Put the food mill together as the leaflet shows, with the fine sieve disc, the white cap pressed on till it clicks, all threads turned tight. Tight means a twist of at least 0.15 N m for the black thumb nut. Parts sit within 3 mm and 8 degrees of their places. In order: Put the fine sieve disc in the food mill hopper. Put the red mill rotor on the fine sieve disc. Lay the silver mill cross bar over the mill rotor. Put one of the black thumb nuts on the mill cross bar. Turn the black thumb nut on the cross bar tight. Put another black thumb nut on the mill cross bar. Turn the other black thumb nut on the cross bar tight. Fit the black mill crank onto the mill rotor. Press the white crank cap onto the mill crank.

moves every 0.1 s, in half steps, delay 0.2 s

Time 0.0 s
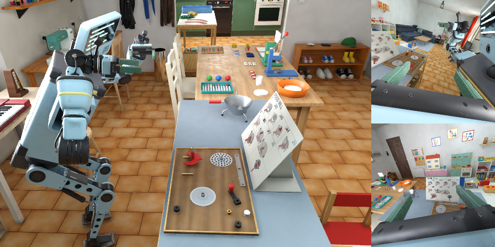C531 R458585494596516521523491403110e408634431 L443612610513515402401496486110e393665686

hold
B501499497
B505497490
B510495480
B516493470
B520490460
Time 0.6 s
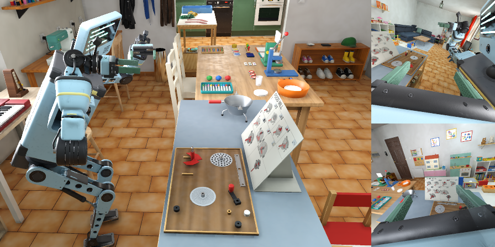C531 R458584491597516519521491403110e407634430 L445612608511515402401496488110e396665685

B524487451
B528485444
B531483437
B533481432
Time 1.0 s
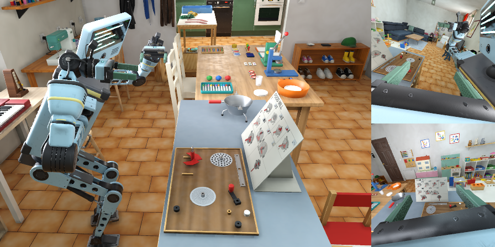C531 R458584475599516506508491401110e401634422 L461612592498515401400496501110e419665676

B535480428
B537479424
B538478422
B538478422
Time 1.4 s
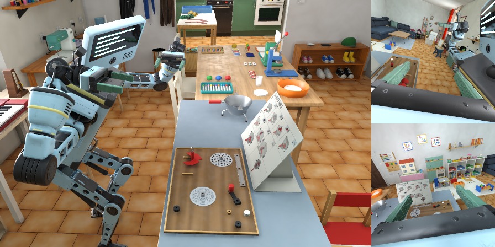C531 R453584444597516482483491402110e383634406 L484612557474515405403496526110e468665646

B537478423
B536479425
B535480428
B532482433
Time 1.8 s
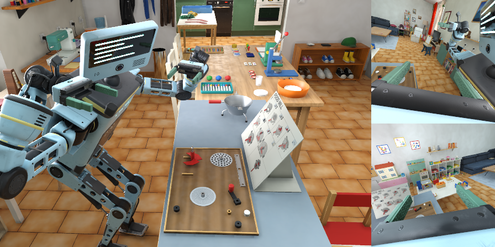C531 R440585416590516460461491409110e363634396 L498612519452515414412495548110e503665609

B529484439
B526486446
B523488455
B519490463
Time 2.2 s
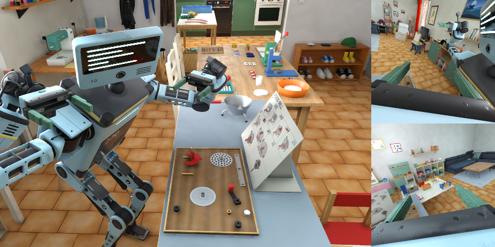C531 R427585398582516445445491417110e350634392 L502613490438515423422495562110e520665581

B514493472
B509495482
B504498492
hold
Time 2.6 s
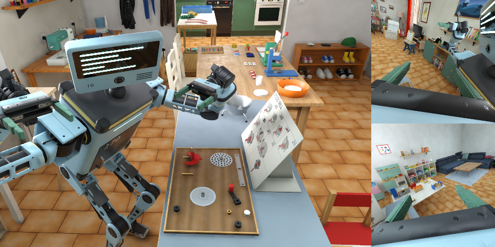C531 R418585389576516436437491423110e339634391 L502613472430516430429495570110e531665558

hold
hold
hold
L504524491507490494493
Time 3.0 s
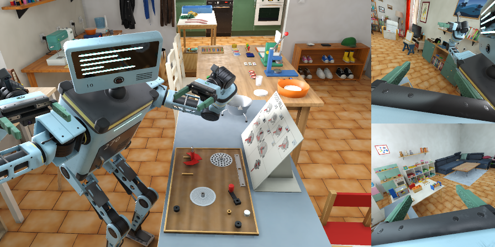C531 R417585389575516436436491423110e338634391 L501612471430515430429496570110e532665556

L510552482515478487481
L515574476521468481500
L517588470529462478488
L520594469533460479500
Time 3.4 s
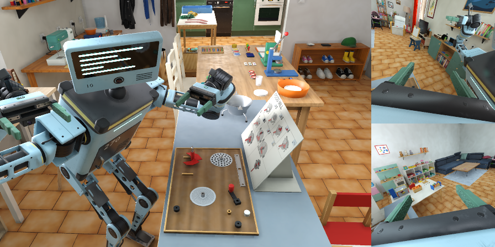C531 R418585388575516436436491423110e338634391 L503623467443529423419496559091e533665561

L521596472534458482488
L522596475535458485500
L519594476537458485488
L519594476537458490500
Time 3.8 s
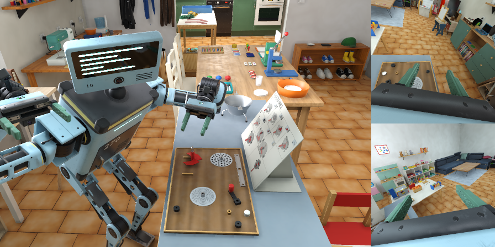C531 R418585388575516436436491423110e338634391 L508644461473555421405496530067e534660565

L518594477538460493488
L518594479539460495500
L515592480538458499493
L514592482538458503500
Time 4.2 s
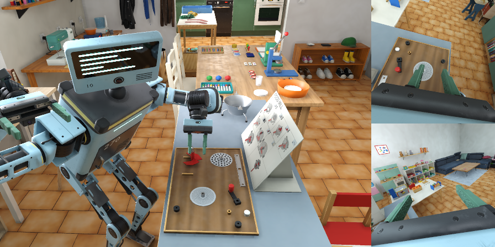C531 R418585388575516436436491423110e337634391 L512665456500577436400498498043e534657556

L514592482539458506500
L512590483538460508500
L509586484535462511500
L505570489526468509500
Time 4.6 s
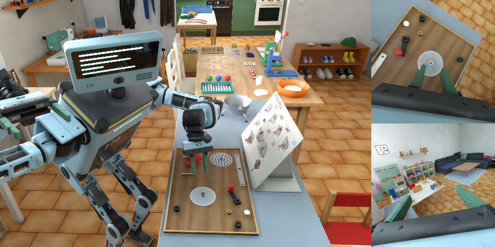C531 R417585388575516436436491423110e337634391 L515686452512592464406499466036e530659541

L503550493518478508500
L502526496511488505500
hold
hold
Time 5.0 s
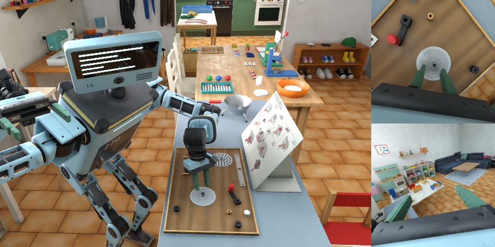C531 R418585388575516436436491423110e337634391 L516697450511597481414500449036e527662533

hold
L501514492
L502528486
L503532488
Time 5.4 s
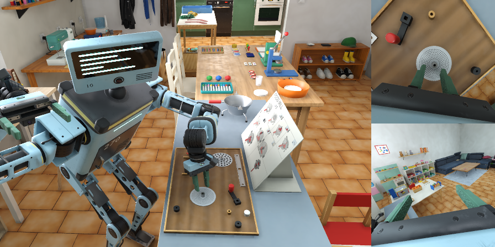C531 R417585388575516436436491423110e338634391 L516698449512597481414500449036e527662533

L503528493
L502516496
L500504500
hold
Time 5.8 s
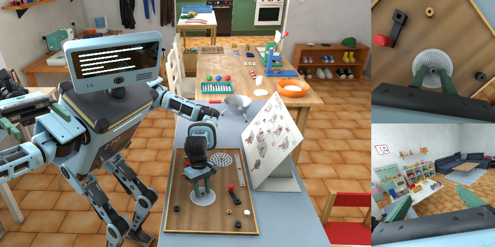C531 R418585388575516436436491423110e338634391 L517704447511598481414500449036e526664532

L500500500
L500500500500500500471
hold
L500500500
hold
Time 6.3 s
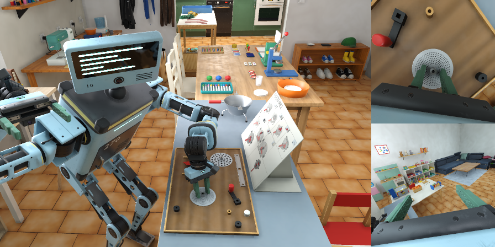C531 R418585388575516436436491423110e338634391 L517704447512597481414500449020e526665532

hold
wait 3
L506478511500496500500
L511454529500492500500
L520446554496488498500
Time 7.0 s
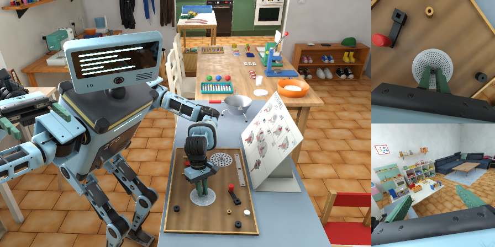C531 R418585388575516436436491423110e338634391 L517704448512598481414500449015e526664533

L530452576495484496500
L536458588490482493500
L538462588486480492500
L539466591483480488500
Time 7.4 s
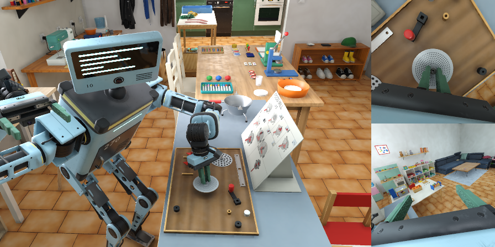C531 R417585388575516436436491423110e338634391 L521694459515597480419500442015e530661542

L539468591482482486500
L539470591485482485500
L540470594489480486500
L539472595493480491500
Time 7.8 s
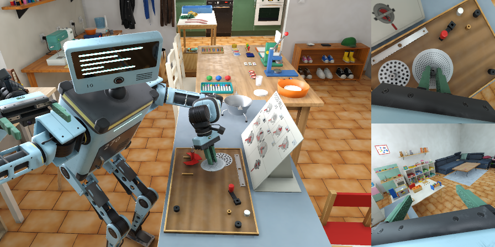C531 R418585388575516436437491423110e338634391 L531685481529591469429499429015e534660571

L539476595499480493500e485476596
L538478597502480494500
L538476597503480497500
L538478599505478498500
